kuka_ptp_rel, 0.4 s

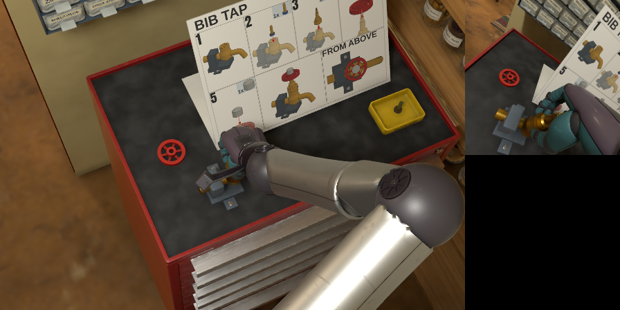R joints 56 65 41 107 36 -14 -88, 539 -121 88, 0 1 -100, 99 12 0, 24, tips 16 26 124, 24 64 125, 6 66 125, -10 42 56, -22 42 51. Torso joints 964. Base. Camera 1 29 1300, 42 -11 -90, -19 -98 4

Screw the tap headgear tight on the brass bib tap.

PTP_REL {A1 -7.92, A2 5.16, A3 6.71, A4 -0.75, A5 17.31, A6 -36.88, A7 26.82}
GRIP(9.0)
SET_ring({ring_x 0.4, ring_y 1.7, ring_z -0.7})
